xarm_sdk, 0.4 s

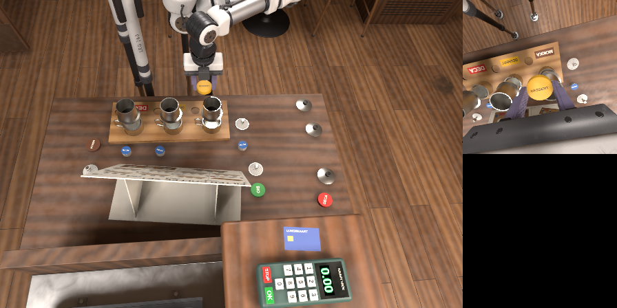R 501 -59 205, 1 2 -100, 42 91 2, 48. Base. Camera 1060 -339 973, -36 28 -89, 49 87 7
arm.set_servo_cartesian([500.8, -58.9, 204.9, 179.0, 0.0, 155.1])
arm.set_gripper_position(372)
base.move(0.0, 0.0, 0.0)

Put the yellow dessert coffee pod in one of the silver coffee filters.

arm.set_servo_cartesian([486.8, -165.0, 210.9, 179.4, 0.2, 154.6])
arm.set_gripper_position(321)
base.move(-0.2, 0.0, 0.0)
